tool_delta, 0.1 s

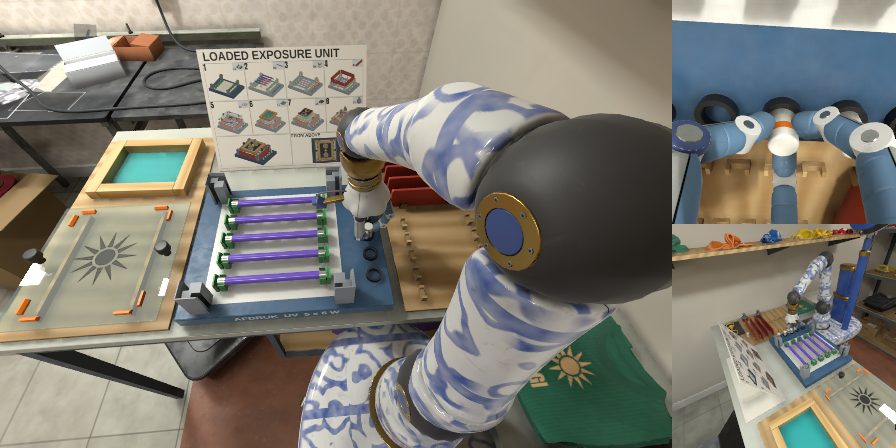R 71 519 379, 13 99 2, 38 -7 92, 13, tips 0 -15 144, 13 7 145, -12 7 144. Base. Head -5 53. Camera 580, 0 80 60, 100 0 0

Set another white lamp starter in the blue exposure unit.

R499500500500500500494t500500500i500501500m499499500 B500500500 E499500
